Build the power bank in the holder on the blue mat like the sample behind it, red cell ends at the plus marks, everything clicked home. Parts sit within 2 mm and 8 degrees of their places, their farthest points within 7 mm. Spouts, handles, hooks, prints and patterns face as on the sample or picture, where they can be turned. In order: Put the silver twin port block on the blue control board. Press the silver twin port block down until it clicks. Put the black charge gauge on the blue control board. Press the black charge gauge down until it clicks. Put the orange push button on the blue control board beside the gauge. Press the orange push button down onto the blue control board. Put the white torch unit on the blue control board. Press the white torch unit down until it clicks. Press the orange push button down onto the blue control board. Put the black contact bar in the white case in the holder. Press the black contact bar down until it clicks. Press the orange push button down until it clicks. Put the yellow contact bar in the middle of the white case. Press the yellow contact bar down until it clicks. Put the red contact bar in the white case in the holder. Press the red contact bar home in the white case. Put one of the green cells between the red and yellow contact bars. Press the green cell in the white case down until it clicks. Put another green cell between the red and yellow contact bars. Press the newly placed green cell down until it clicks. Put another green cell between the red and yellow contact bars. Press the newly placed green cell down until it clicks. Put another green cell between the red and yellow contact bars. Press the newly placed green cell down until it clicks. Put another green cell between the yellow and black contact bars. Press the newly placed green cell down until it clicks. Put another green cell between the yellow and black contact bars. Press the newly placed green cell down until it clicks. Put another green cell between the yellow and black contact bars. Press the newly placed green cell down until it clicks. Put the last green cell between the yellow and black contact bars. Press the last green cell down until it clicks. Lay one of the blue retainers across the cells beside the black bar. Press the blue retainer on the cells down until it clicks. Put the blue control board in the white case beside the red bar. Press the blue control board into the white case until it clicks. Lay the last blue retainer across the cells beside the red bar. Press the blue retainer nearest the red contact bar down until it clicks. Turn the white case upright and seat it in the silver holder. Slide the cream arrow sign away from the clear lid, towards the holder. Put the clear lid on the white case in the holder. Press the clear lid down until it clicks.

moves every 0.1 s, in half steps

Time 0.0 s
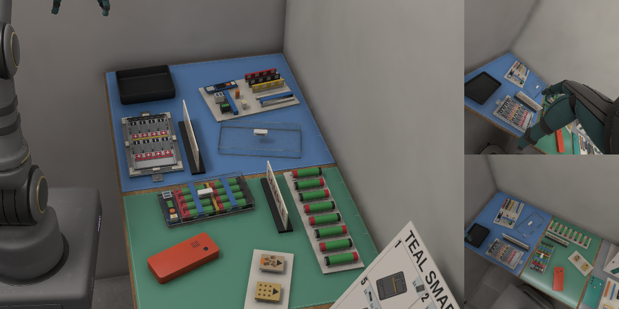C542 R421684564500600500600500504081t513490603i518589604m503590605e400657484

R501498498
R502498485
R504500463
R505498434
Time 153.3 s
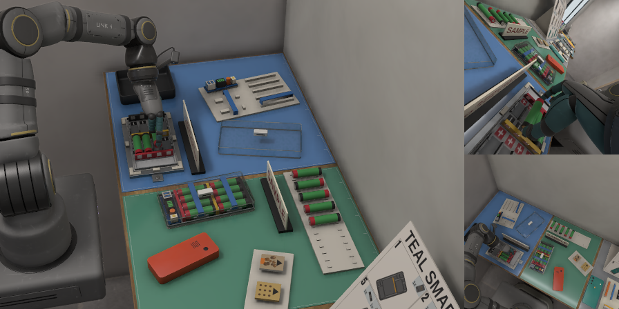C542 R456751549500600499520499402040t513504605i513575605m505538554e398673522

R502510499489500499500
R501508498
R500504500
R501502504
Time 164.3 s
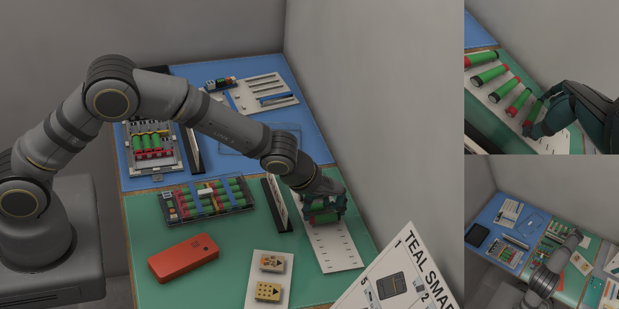C542 R542755492500600500598500520039t513504605i513575606m506537555e448672481

R480426516500486500500
R455420532500474500500
R431430550500462500500
R413448559500454500500
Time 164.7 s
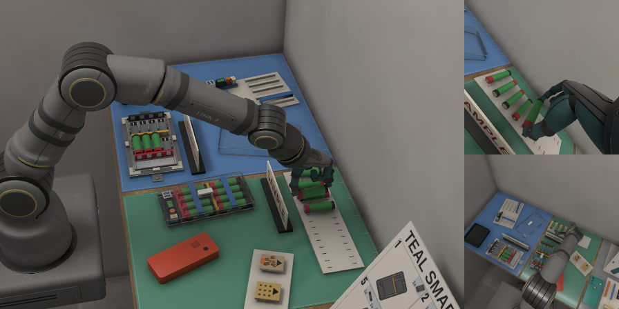C542 R533741498501600500593499536039t513504605i513575606m506537555e439665479

R404468568501446502500
R398482572501442502500
R397488575501442502500
R397490575501442502500
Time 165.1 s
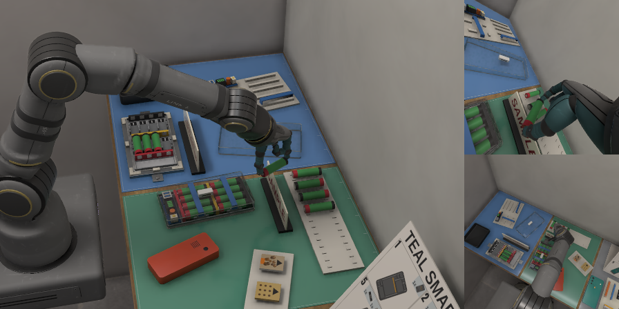C542 R515738511501600500575500566039t513504605i513575606m506537555e428660477

R396492573501442502500
R396492573501442502500
R396492573501442502500
R395492575501442502500t499506500
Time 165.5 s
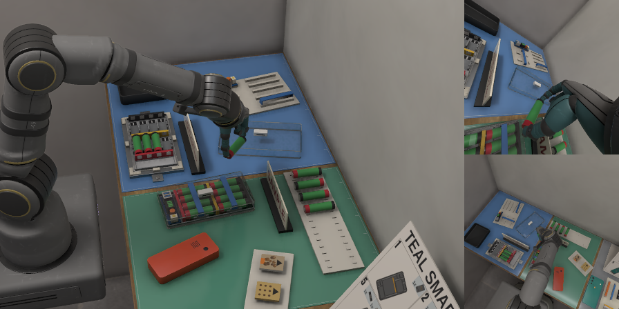C542 R496736525501600500546500589039t513504605i513575606m506537555e420657478

R395492575501442502500
R395494575501442502500
R396498573501442502500
R400504572501442502500
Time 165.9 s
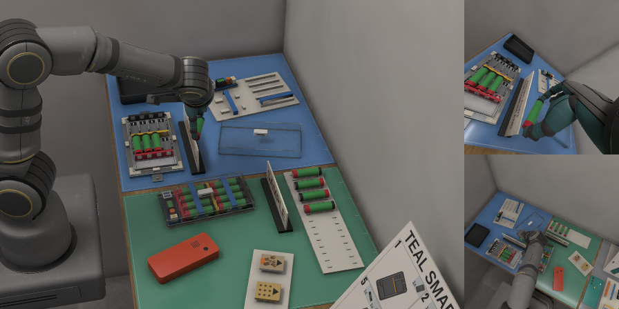C542 R476735539501600499511500599039t512504605i513575606m506537555e414656480

R407530565501446502500
R419554558501454502500
R440568543502466501500
R459564529502476499500
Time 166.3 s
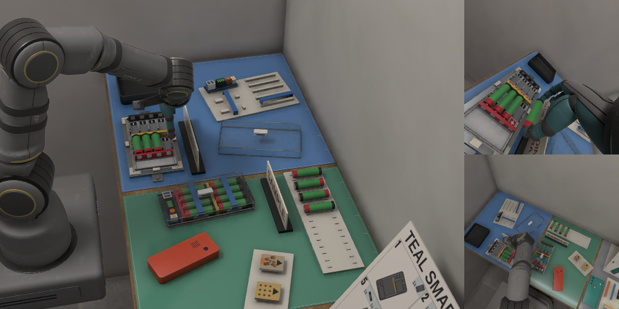C542 R462745549500600500484500599039t512504605i513575606m506537555e417656482

R479544515
R491526505
R500510500
R501504498
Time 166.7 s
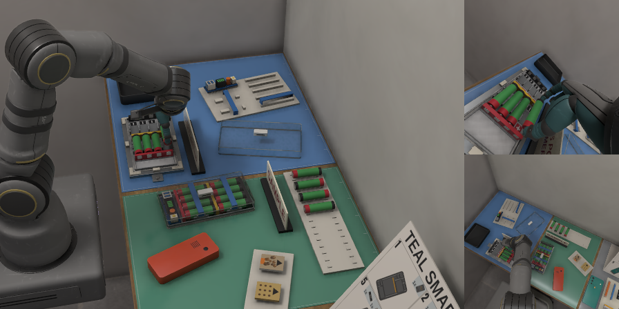C542 R460750550501600500480500598039t512504605i513575606m506537555e421658483

hold
R501500498
hold
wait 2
R501504496494500500500
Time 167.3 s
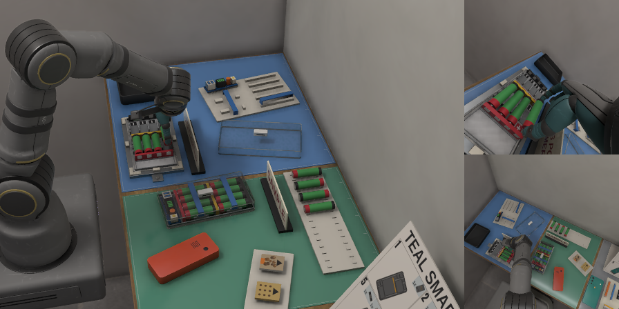C542 R460750550501600500480500598039t512504605i513575606m506537555e421658483

R501508496487502498500
R501510496489502497500
R501508498
R501504502
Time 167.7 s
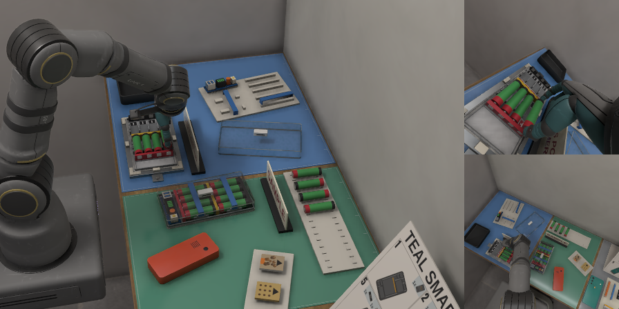C542 R460752549502600494481506598039t512504605i513575606m506537555e422658483

R499502504t501506500
R499500504
R501502502502500501500
R502504499506500500500
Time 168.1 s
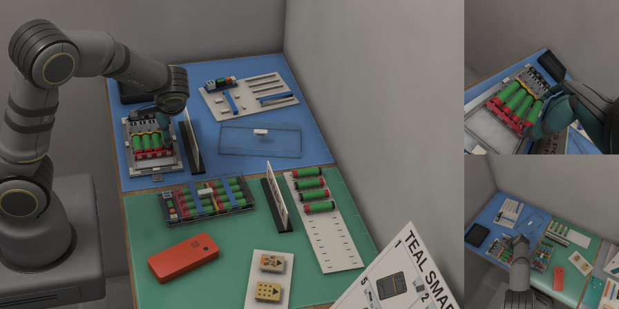C542 R460752550502600495481505598040t512503605i513575606m506537555e422658483

R503506497509500502500
R503508495509500502500
R501510496t500505500i500495500
Rt500502500i500498500
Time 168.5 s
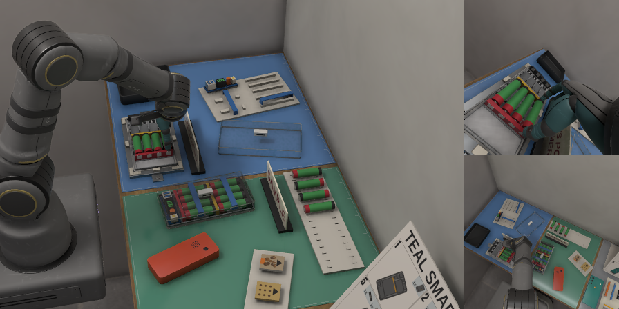C542 R461754550501600499481501598040t512504605i513575606m506537555e424658483

Rt500499500i500501500
Rt500499500i500501500
R501498498t500498500i500501500
Ri500501500
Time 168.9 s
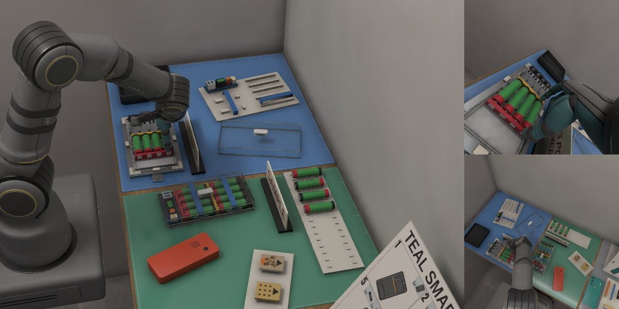C542 R460754550501600499481501598042t512502604i513576606m506537555e424658483

Rt500498500m500500503
Ri500502500m500500505
Rm500500505
Rm500500504
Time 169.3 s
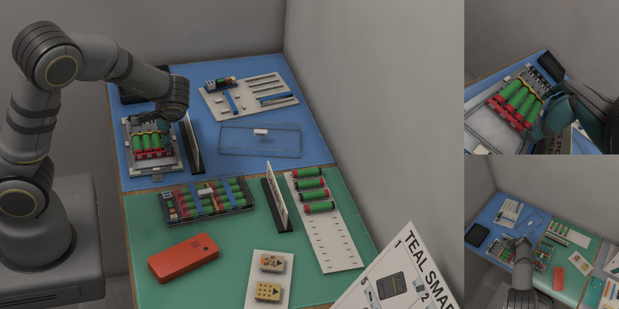C542 R460754550501600499481501598045t512500604i513578606m506537560e424658483

R501498498m500500503
R504490499501498502500
R508484498t500503500i500499500
Rt500508500i500493500
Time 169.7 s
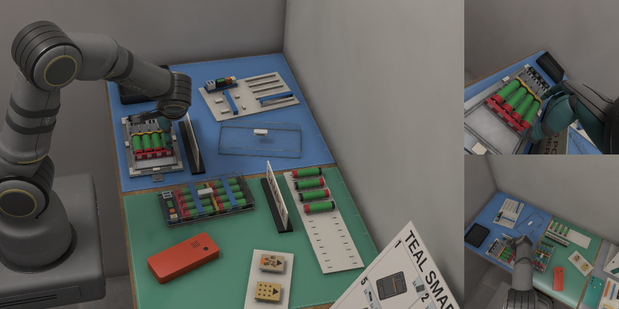C542 R461753550500600500480500598043t512501604i513578606m506537562e423658483

R503494497t500512500i500490500
Ri500490500
Rt500503500i500499500
Rt500498500i500500499
Rt500498500i500499500
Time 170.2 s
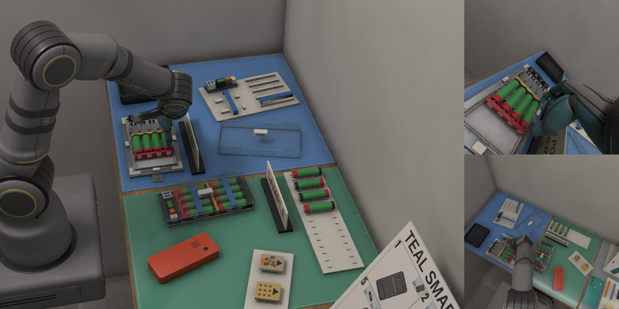C542 R461752549500600500480500598030t512510605i513569606m506537562e423658483

Rt501503500i501494500
Rt500502500i500498500
Rt500503500i500498500
Rt500501500i500501500
Ri500501500
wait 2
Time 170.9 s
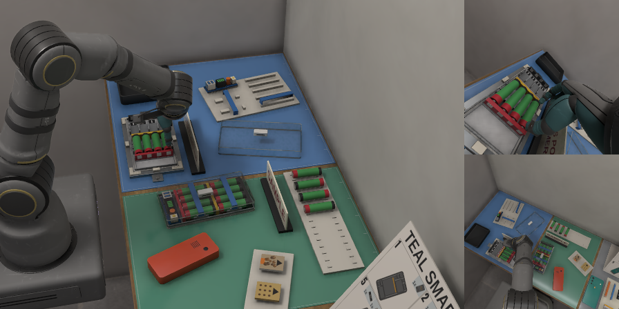C542 R461752549500600500480500598027t513512605i513566605m506537562e423658483

R500504500
R501510502
R500516500
R502520499
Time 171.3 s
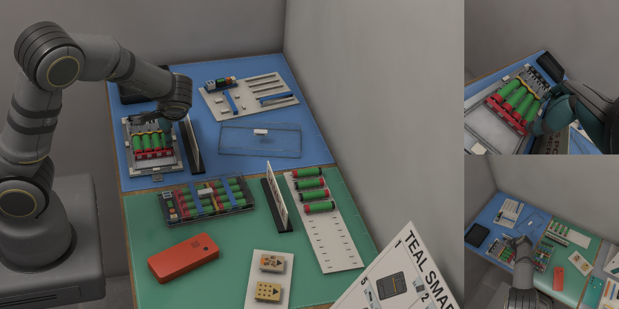C542 R461754550500600500480500598027t513512605i513566605m506537562e424659483

R501522498
R501528498
R501528498
hold
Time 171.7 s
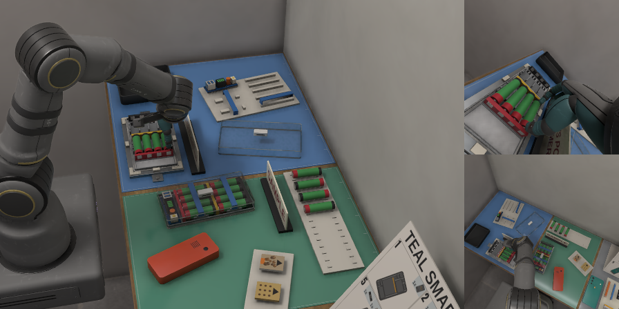C542 R461754550500600502480498598028t512511604i513566605m506537562e425659483

hold
R501500498t501502500
R505470496t501498500i500504501
R523436487498512501500t501491500i500511501
R543412470498524501500t500485500i500514500
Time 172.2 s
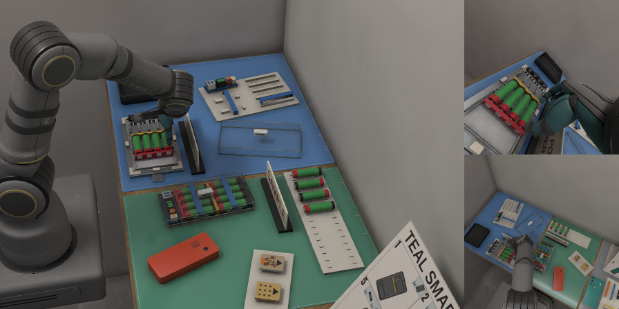C542 R462749549500600500482500598033t513509605i513571606m506537562e421658482

R572422454500542500500
R591448441498552501500
R606476435500560500500
R611494431500562500500
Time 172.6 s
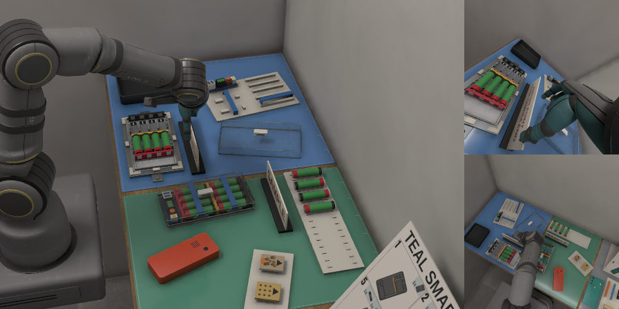C542 R477738540500600500512500599050t513497604i513581605m506537562e416656480

R610504429500564500500
R610508429499564498500
R610508429499564498500
R613508431499564498500
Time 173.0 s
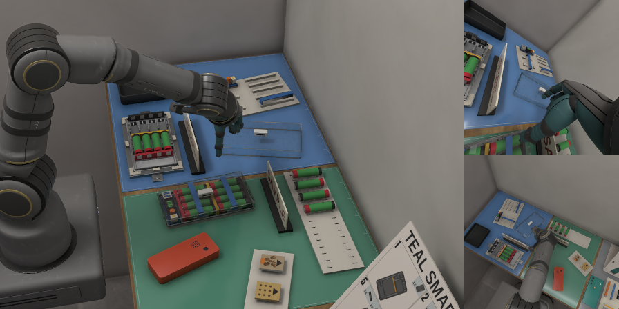C542 R498739527500600500550500586050t513497604i513582605m506537562e422657479

R613508431499564498500
R613510431499564498500
R613508431499564498500
R611510431499564498500
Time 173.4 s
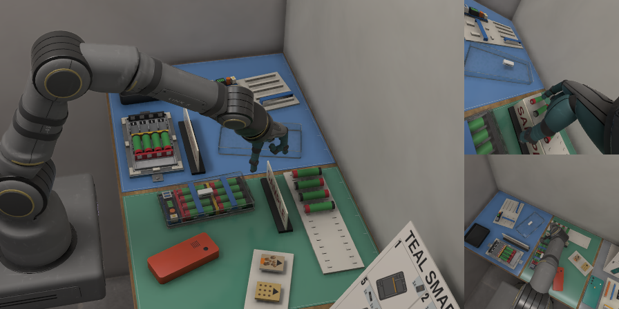C542 R518741514500600500581500559050t513497604i513582605m506537562e431661479

R609516432499564498500
R604526436499560498500
R581542451499546498500
R553552467498530499500
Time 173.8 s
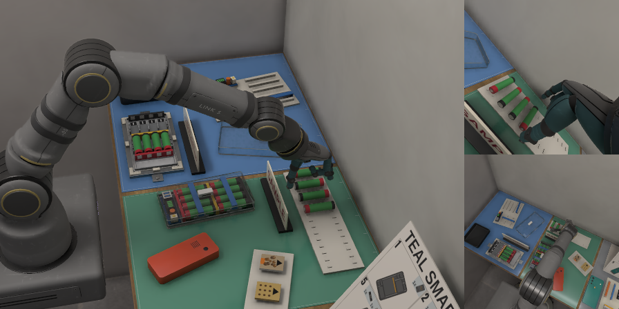C542 R537745502500600501597500526050t513497604i513582605m506537562e441667483

R525544484498516499500
R509526495
R502512499
hold
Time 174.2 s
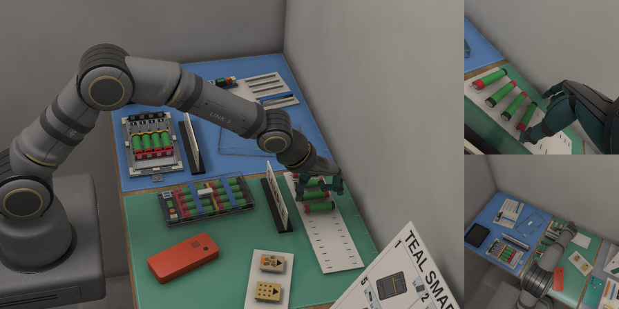C542 R540751500500600500598500519050t513497604i513582605m506537562e445670485

R500502500
hold
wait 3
R501510498502498501500
R501520498
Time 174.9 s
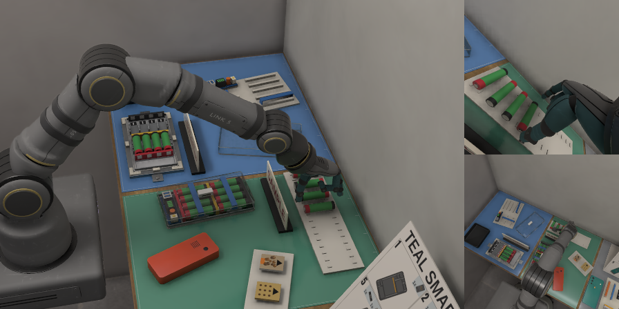C542 R540752501500600500598500519050t513497604i513582605m506537562e445671485

R503526495
R501524498t500503500i500498500
R499518498t500509500i500492500
R500512500t500507500i500494500
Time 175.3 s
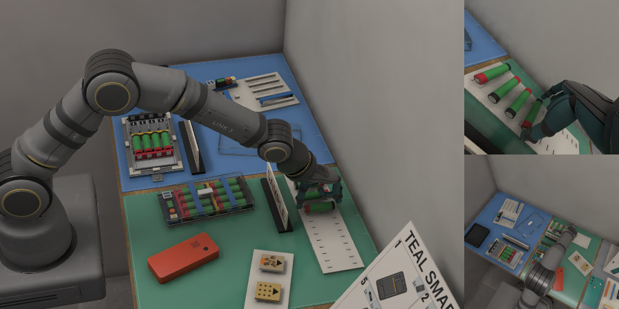C542 R540756500500600500598500520045t513500605i513578606m506537562e447672484

Rt500505500i500496500m500500499
Rt500506500i500494500m500500497
Rt500508500i500493500
Ri500493500m500500497
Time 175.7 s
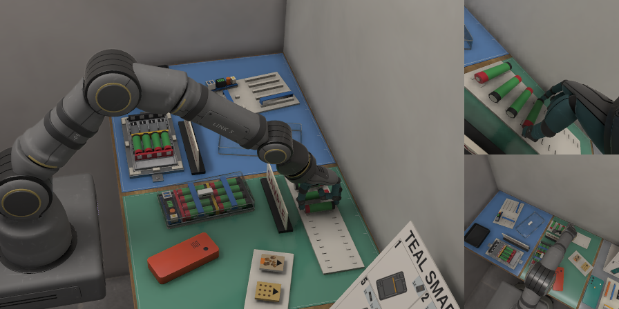C542 R540757500500600500598500520040t513504604i513575605m506537559e447672484

Rm500500497
hold
Ri501493500m500500497
R499496498
R499474498
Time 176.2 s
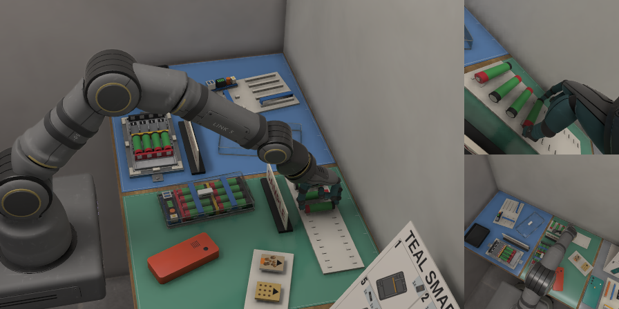C542 R540757500500600500598500520039t513504604i513575605m506537555e447672484

R496446501500498500500
R477424515500488500500
R451418531500476500500
R424430548500464500500
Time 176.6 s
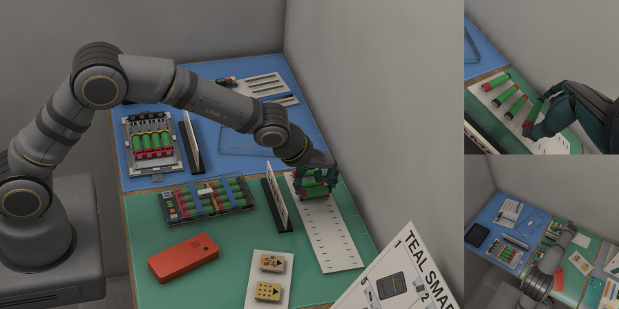C542 R537746503500600500597500526039t513504604i513575605m506537555e441667483

R409448559500458500500
R399468568501454502500
R393480569501450502500
R391486570501450502500
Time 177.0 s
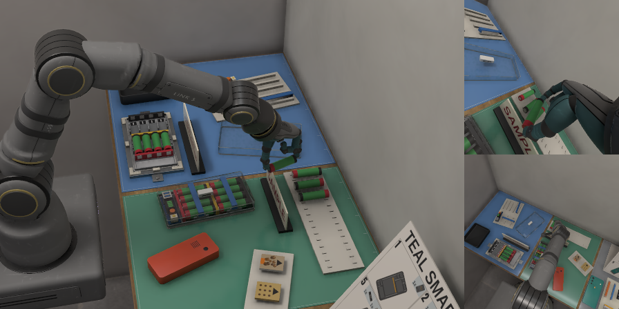C542 R521739513500600500588500548039t513504604i513575605m506537555e429660480

R393488569500450500500
R394490571501450502500
R392490572501448502500
R392490572501448502500
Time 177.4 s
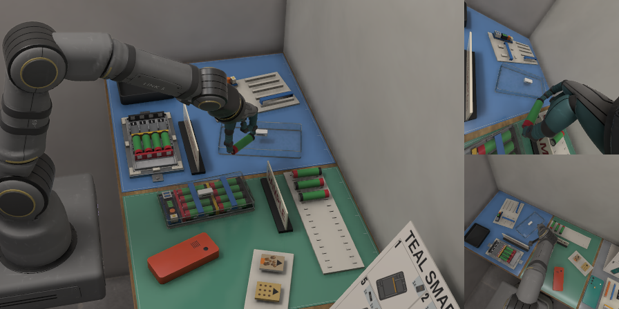C542 R499736527500600500565500576039t513504604i513575605m506537555e418657480

R391490570501448502500
R391494570501450502500
R391498570501450502500
R393504569501450502500
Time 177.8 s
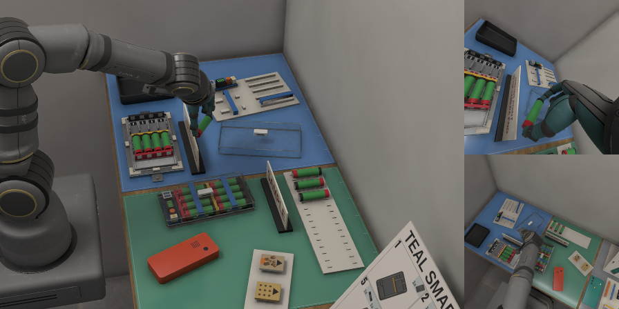C542 R482735539500600500541500591039t513504604i513575605m506537555e410655481

R395510569501450502500
R397522568502452499500
R397534566502452499500t502507500i500493500m500501499
R397542562501454502500
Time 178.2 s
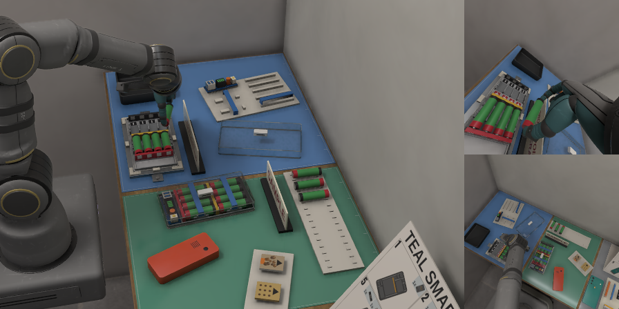C542 R459739553501600500507500600040t513504604i513575605m506537555e408655482

R400542557501456502500
R418542547501462502500
R439540533501472502500t499508500
R468532518501484502500
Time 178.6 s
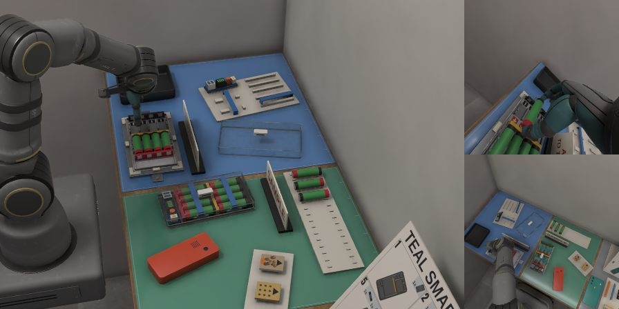C542 R444747562500600500483500598040t514504604i513575605m506538554e413656485

R487520506
R498508501502500499500
R502504499
hold
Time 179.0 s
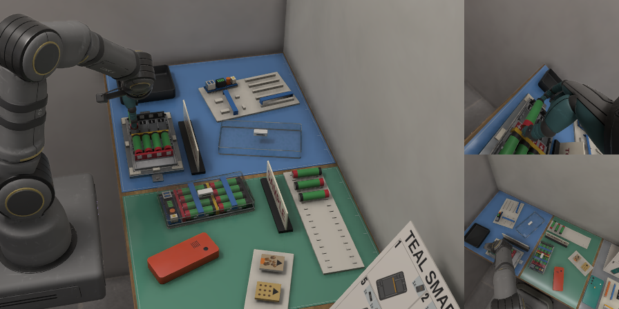C542 R442750564500600500480500598040t513504604i513575605m506538554e415657486

R502500499500500500500
hold
hold
hold
R502504499494498500500
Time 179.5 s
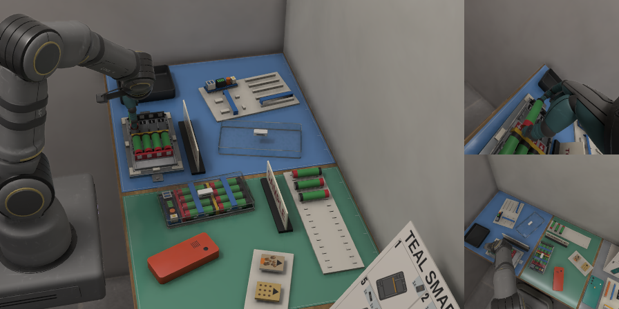C542 R442750564500600500480500598040t513504604i513575605m506538554e416657486

R502510499487498498500
R502512501
R500510500493500498500
R501506502
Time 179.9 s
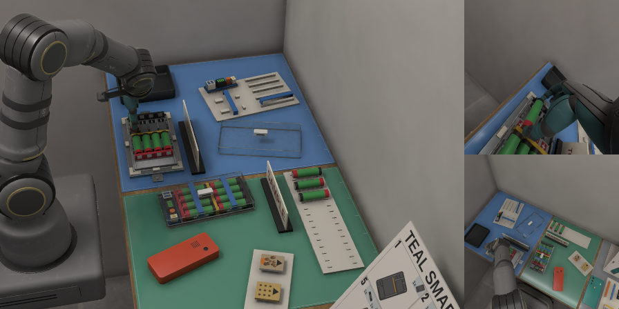C542 R442752564501600494479506598040t513504604i513575605m506538554e418657487

R499502504
hold
R501502502502500501500
R502504499504500501500
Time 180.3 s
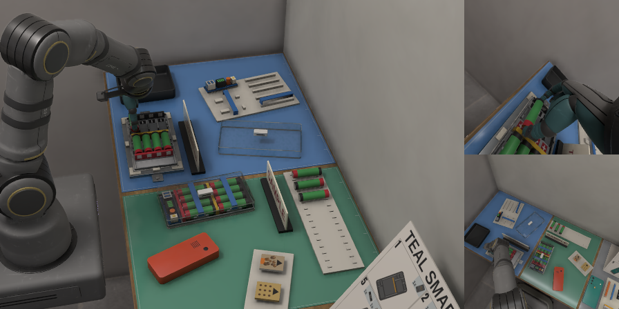C542 R442752564501600494479506598040t513504604i513575605m506538554e418657488

R501506498504500501500
R501504498
R501504496t500506500i500495500
Rt500502500i500498500
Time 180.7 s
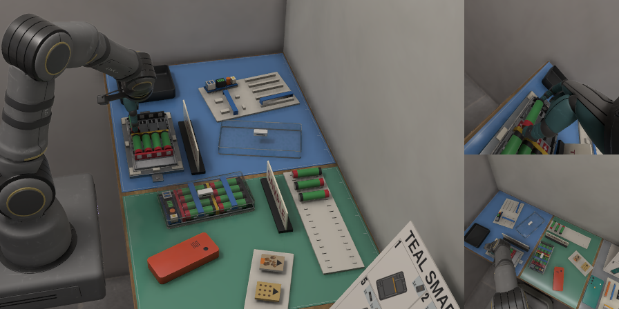C542 R442754564501600496479504598040t513504604i513575605m506538554e419658488

Rt500499500i500501500
Rt500498500i500501500
Rt500498500i500502500
Rt500497500i500502500
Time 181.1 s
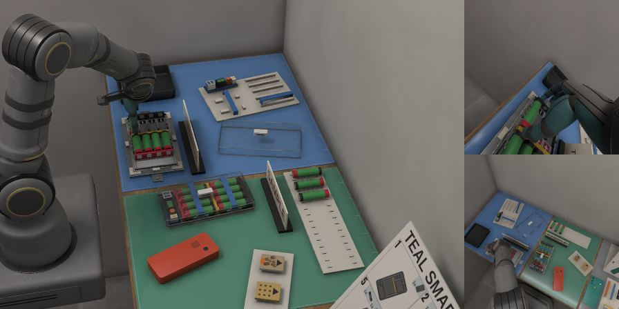C542 R442754564501600496479504598043t513502604i513576605m506538554e419658488

Ri500504500m500499503
Ri500502500m500500505
Rm500500505
Rm500500505
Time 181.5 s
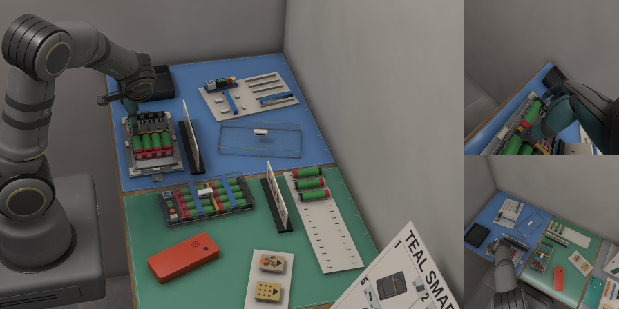C542 R442754564501600496479504598047t513499604i513579605m506537558e419658488

hold
hold
Rm500500501
hold
R501496498
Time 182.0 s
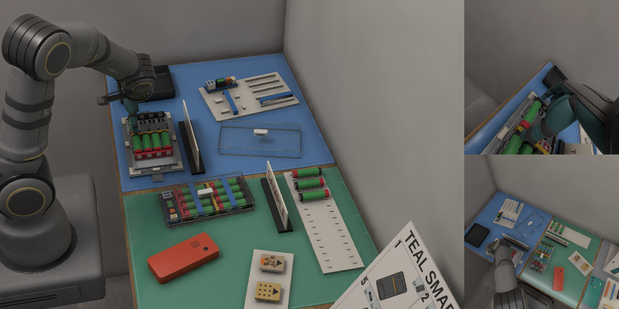C542 R442754564501600496479504598046t513499604i513579605m506537562e419658488

R503490497504500501500
R505486494509502502500
R505488494
R503494497504500501500
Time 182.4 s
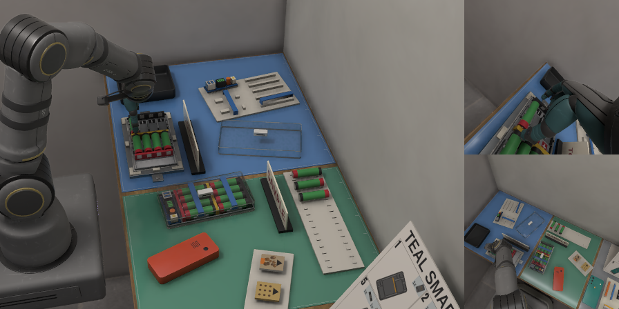C542 R442752564500600499480501598046t513499604i513579605m506537562e417657486

hold
Rt499504500i500495500
Rt499510500i500490500
Rt500503501i500497501
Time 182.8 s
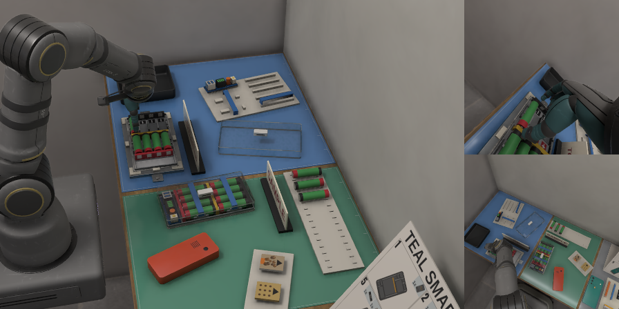C542 R442752564500600500480500598040t513503604i513574605m506537562e417657486

Rt500507500i500494500m500500499
Rt500501500i500497500m500500501
Rt500502500i500496500
Rt500503500i500497500
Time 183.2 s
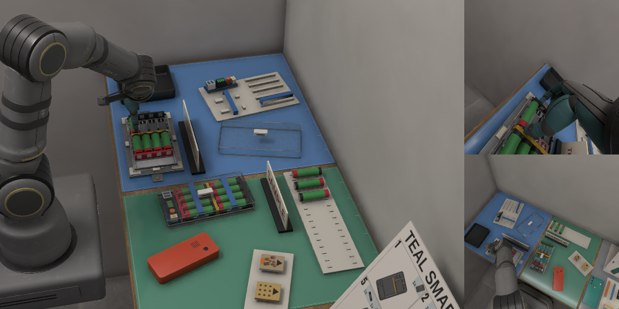C542 R442752564500600500480500598033t513507605i513569605m506537563e417657486

Ri500497500
Rt500504500
Rt500502500i500497500m500500499
Rt501506499i501493499m500500498
Rt500501500i500499500m500499500
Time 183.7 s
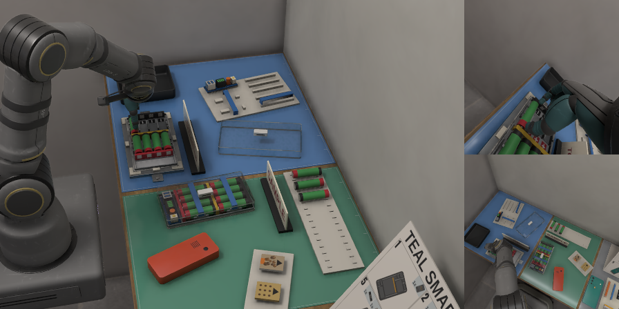C542 R442752564500600500480500598026t513512604i513564605m506537562e417657486

Ri500503500m500500501
hold
Ri500502500
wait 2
R500504500
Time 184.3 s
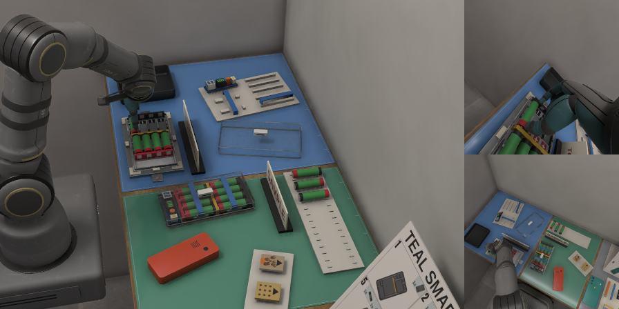C542 R442752564500600500480500598027t513512605i513566605m506537563e417657486

R500510500500502500500
R500518500
R501522498
R501522498
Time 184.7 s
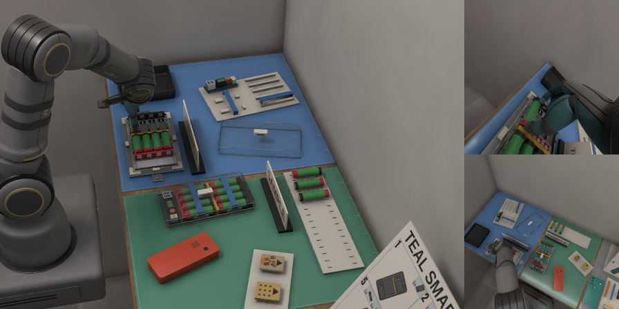C542 R442754564500600500480500598027t513512605i513566605m506537563e419657487

R501524498
R501524498498500501500
R501524498t500501500
Ri499501502
